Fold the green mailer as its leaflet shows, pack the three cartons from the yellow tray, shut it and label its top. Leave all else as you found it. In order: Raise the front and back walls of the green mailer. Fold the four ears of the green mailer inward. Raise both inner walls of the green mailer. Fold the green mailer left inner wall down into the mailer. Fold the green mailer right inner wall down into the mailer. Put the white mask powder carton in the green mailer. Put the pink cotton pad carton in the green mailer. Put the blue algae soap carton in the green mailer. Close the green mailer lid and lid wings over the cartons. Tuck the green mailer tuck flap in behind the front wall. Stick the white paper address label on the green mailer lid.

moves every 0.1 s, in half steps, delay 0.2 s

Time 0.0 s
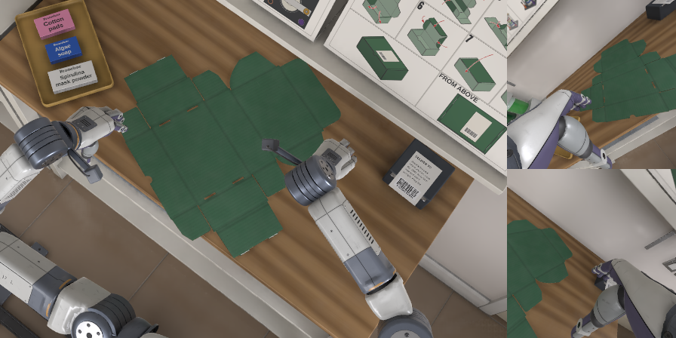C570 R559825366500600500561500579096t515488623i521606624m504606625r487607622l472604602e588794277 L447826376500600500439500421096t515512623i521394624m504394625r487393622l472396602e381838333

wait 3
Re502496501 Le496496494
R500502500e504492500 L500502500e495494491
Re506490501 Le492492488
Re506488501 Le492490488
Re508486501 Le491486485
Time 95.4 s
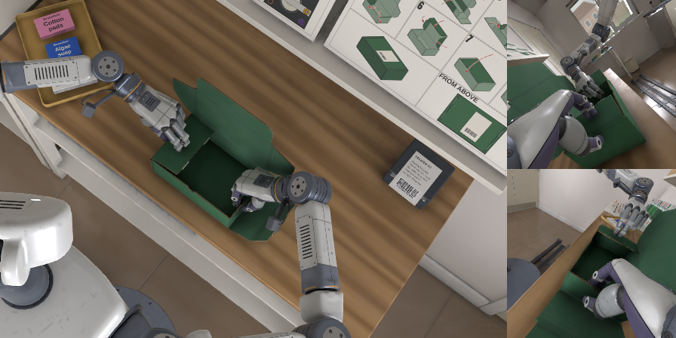C570 R522872360482597486419493558000t515537624i524552625m506550625r490543556l479542550e555820275 L480861394533591476426541553037t515479625i523427625m506426625r490460566l479461559e370816404

L511526496522500530500
L508524497520500529500m500502500
L504514500512500517500
L504506502506500507500
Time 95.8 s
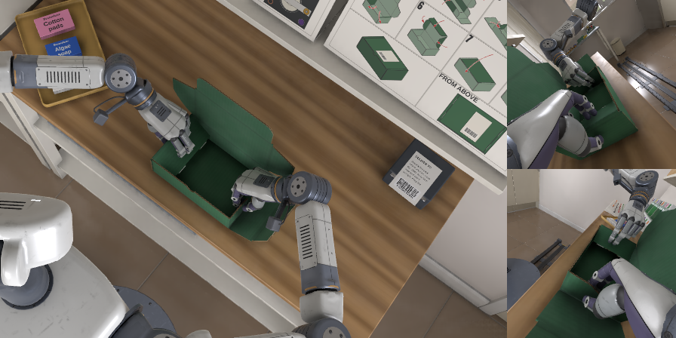C570 R522872360481597486419493558000t515537624i524552625m506550625r490543556l478542550e555820275 L481866393514598489420517557036t515479625i523427625m506427625r490460566l479461559e377811408

hold
hold
hold
Rt499513495i499497498m500493496 L500504504495500496500t500494500i500505500
Rt500521492i498493497m499489494 L498504505492500490500m499500500
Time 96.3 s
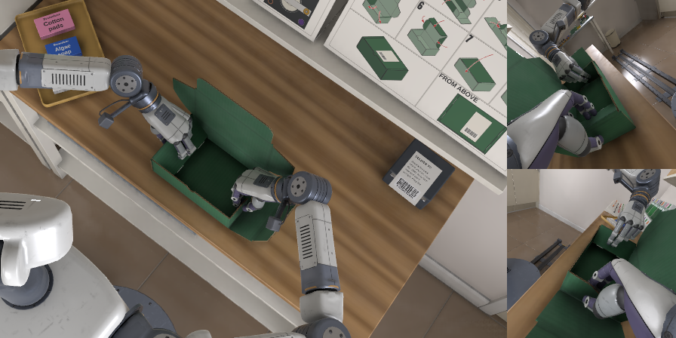C570 R522872360481597486419493558000t515537624i524552625m506550625r490543556l478542550e555820275 L481867393511599492419514558036t515479625i523428625m507427625r490460566l479461559e378810409

Rt500522491i498492497 L495504506489498486500t501496499i500502500m500502500
Rt500522491i498492497m499488494 L496502505489500486500t501494498i499503499m500504499r500500499l500500499
Rm499488493 L498502504489500486500t501493499i499506499m500507499r500500498l500500498
L498502505490500484500t501494499r500500497
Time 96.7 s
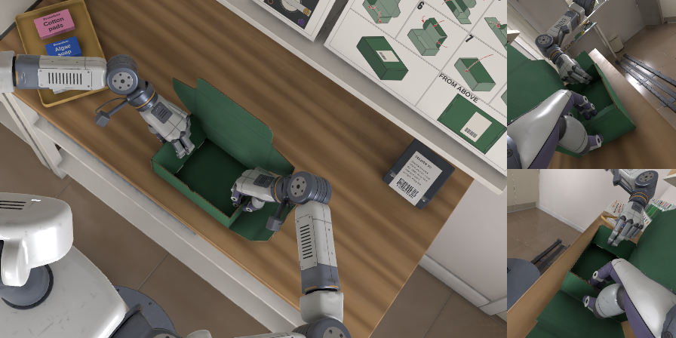C570 R522872360481597486419493558000t515538623i523551625m506550625r490543556l479542550e555820275 L480867394518597486420523556032t515475624i524428626m506427625r490460566l479461559e375813407

R503508499 L498502505490500484500m500504499l500499498
R500502500 L496504505491500487500t501493499m500503499
R499496502500500500500e504492500 L498504504491500487500t500494499m500503499r500499499
R499492502 L498504504491500487500i500503499
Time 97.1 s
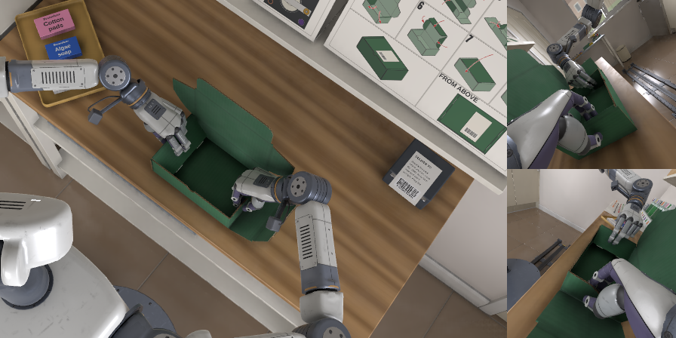C570 R522872360481597485419493558000t515538624i523551625m504549624r490543556l478542550e555820275 L480867394529594479424535554027t515473624i523432625m506431625r490460563l478460557e371817404

R499492502 L500512500493500490500t500494499i500504499m500504499
L499520497t500493499i500505499m500505499r500500499l501500499
L502526496e506506496
R499500502 L502530495t501492498i500505499m500505499r500500499
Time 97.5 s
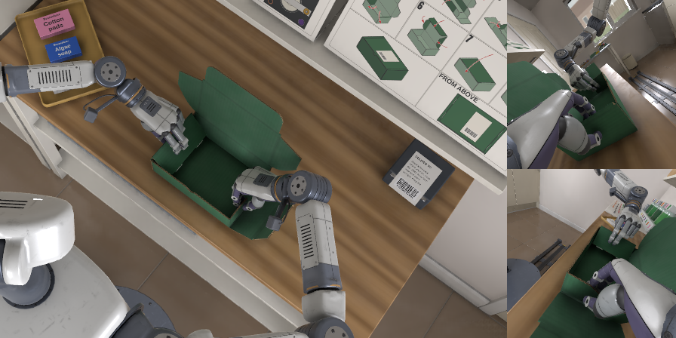C570 R522871360482597486419493558000t514537624i523551625m504550624r490543556l478542551e556819275 L480867394536590475427544552023t515471624i523433625m506432625r490459562l478460556e370820402

L503536493r500500499l500500499
L501544492500500504500t501491498m500504499r500500499
L501546492503500512500
L501546492508500521500
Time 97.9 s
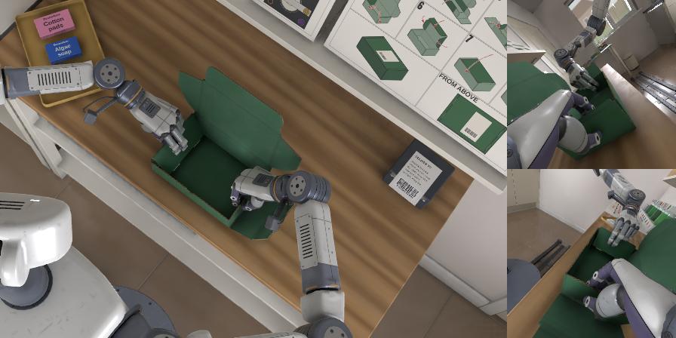C570 R521870360482597486419493558000t514537624i523550624m504550624r490543556l478542551e556818276 L480868394537590476427544552022t515471623i524434625m507433624r490458561l479460555e370820401

L501544492510502526500
L501544492510502526500
L501544492509500528500t501490497i499504499r500501502
L500544491509500528500t501489497i499504499m499503499r500501502l500500499
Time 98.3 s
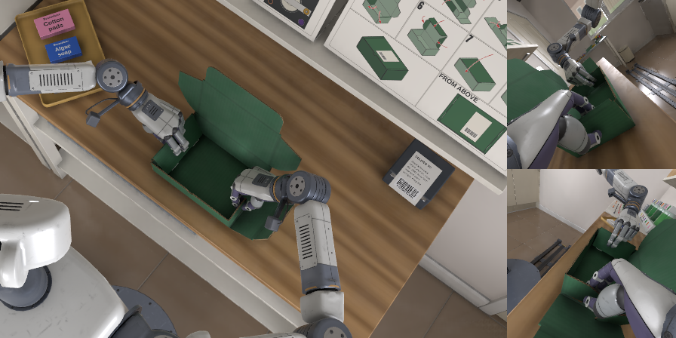C570 R521870360482597486419493558000t513537624i523550624m504550624r490543556l478542551e556818276 L480869395528595484423532556019t516469623i524435625m507434624r490457558l478460555e372815405

L499544493509500528500t501489497m499503499
L499542493507500527500t501487496i500504499m500504499l501499499e532490512
L495534496t501486496i500504499m500504499r500501503e523492508
L495524498497502512500t501485496i499504499m500504499
